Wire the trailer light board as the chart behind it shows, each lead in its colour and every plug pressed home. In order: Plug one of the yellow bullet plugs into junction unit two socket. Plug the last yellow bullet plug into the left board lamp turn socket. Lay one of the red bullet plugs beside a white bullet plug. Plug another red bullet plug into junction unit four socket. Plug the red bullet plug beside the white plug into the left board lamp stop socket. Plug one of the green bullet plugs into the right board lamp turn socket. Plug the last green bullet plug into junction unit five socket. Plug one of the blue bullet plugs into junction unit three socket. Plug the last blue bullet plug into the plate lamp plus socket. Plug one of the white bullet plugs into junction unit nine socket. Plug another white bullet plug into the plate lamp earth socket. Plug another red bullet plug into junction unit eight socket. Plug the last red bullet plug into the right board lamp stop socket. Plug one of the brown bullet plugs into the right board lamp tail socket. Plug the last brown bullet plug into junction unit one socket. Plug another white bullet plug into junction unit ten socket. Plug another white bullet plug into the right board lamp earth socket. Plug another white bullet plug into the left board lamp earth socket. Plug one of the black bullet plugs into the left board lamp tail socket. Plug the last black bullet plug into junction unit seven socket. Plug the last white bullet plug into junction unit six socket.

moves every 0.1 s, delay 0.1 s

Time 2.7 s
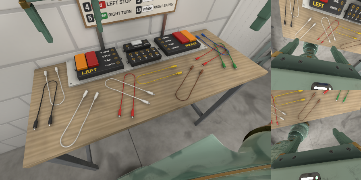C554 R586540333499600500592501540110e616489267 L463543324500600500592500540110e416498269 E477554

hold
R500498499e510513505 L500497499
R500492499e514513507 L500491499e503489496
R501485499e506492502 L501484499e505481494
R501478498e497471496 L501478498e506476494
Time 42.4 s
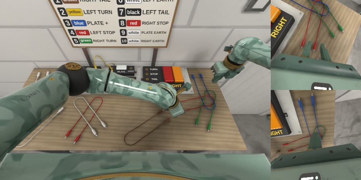C557 R600629347499600505600500508000e622557277 L555638312557581515526500403030e455569304 E500557

R501526501 L499523499500503500500
R501533502 L499525499500502501500
R502534501 L500522499500502501500
R501529500 L500517499
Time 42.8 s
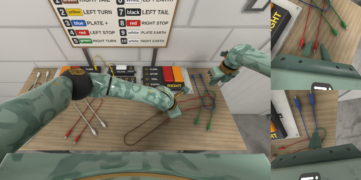C558 R601641347499600505600500508000e619563279 L555647312557581513523500403030e457574300 E500557

R500522500 L499511499
R500516500
R500511500 L499503500
R500506500
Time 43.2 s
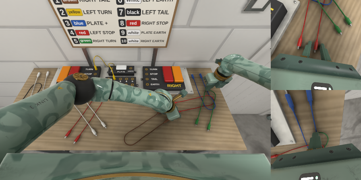C557 R601649348499600505600500508000e617566280 L556650312557581513522500402030e458576300 E500557

hold
hold
hold
hold
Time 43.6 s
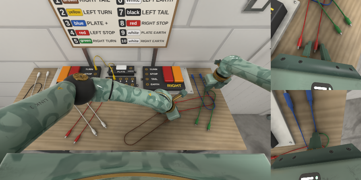C557 R601650348499600505600500508000e616567280 L556650312558581513522500402030e458576300 E500557

L499502500501500501470
L499501500
hold
hold
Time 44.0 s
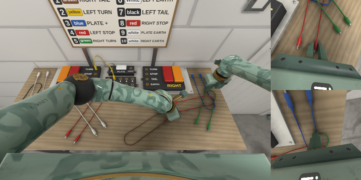C557 R601650348499600506600500508000e616567280 L555650312557581513522500402011e458576300 E500557

hold
hold
hold
L495491502
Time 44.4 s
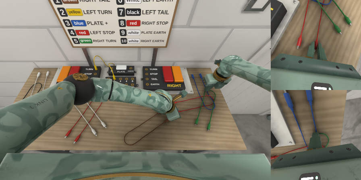C557 R601650348499600505600500508000e616567280 L555650312557581513522500402011e458576300 E500557

L489482502
L479480500
L471483499e468488512
L466487499e465489509
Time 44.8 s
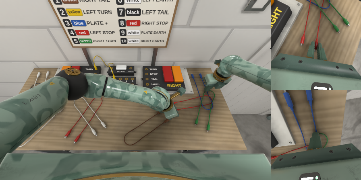C557 R601650348499600505600500508000e616567280 L548643312557581514522501402011e447571304 E500557

L463492499e462492505
L462496499499501500500e462494502
L462499499e463495500
L462499499e464494499
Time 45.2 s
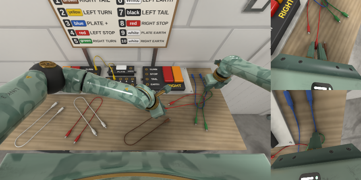C557 R601651348499600505600500508000e616567280 L534641312557581513522500402011e435569306 E500557

L462499499e464494497
L462499499500501500500e465493495
L463499499e466491493
L462499498e466490492
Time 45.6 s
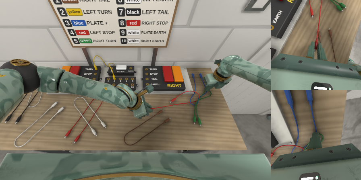C557 R601650348499600505600500508000e616567280 L517640311557581512521500402011e418566304 E500557

L462499498
L463498499500501500500
L462498499
L462498499
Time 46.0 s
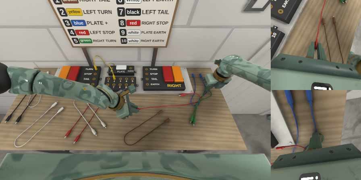C557 R601650348499600505600500508000e616567280 L498639310558581512520500402011e400561298 E500557

L463498499
L463498498499501500500
L462497499
L463497499
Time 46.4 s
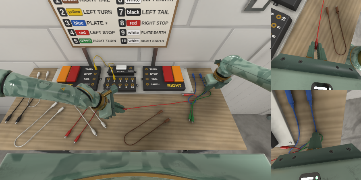C557 R601650348499600505600500508000e616567280 L481638310558581511519500402011e388553291 E500557

L462497498500501501500
L461497498e480482482
L462497499e480486479
L463497499e480488477
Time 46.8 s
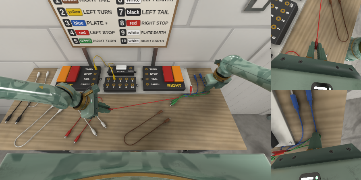C557 R601650348499600505600500508000e616567280 L464637309558581511519500402011e378545283 E500557

L463496498500501500500e479492472
L463496498e479500466
L463497498499501500500e479504462
L465497499e484506465
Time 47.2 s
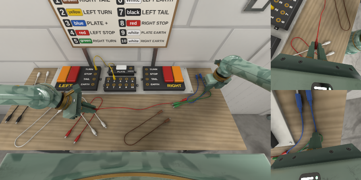C557 R601650348499600505600500508000e616567280 L447635309558581511518500402011e369545268 E500557

L469497499500501500500e488503471
L476498499
L485498499500501500500
L493499500
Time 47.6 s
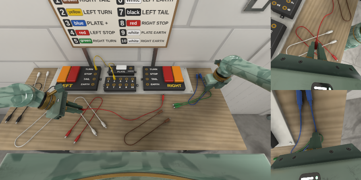C557 R601650348499600505600500508000e616567280 L435634308558581510517500402011e365545259 E500557

L498500500
hold
hold
hold
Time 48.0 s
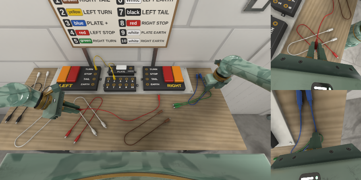C557 R601650348499600505600500508000e616567280 L434634308558581510517500401011e365545258 E500557

hold
L501500501
L502500501
hold
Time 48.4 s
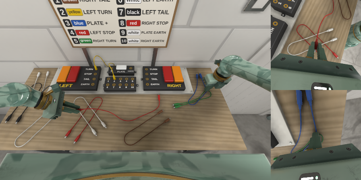C557 R601650348499600505600500508000e616567280 L434634308558581510517500401011e365545259 E500557

hold
L500500500
hold
R501498499
R501489500
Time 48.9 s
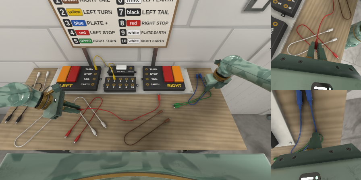C557 R601650348499600505600500508000e617567280 L434634308558581510517500401011e365545259 E500557

R497478499
R489467495
R489471494
R494486497
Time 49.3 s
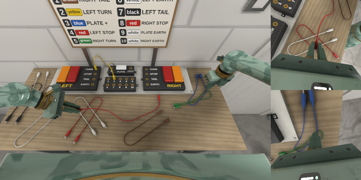C557 R598640346499600506600500508000e620562278 L434634308558581510517500401011e365545258 E500557

hold
hold
hold
R494499497500496498526
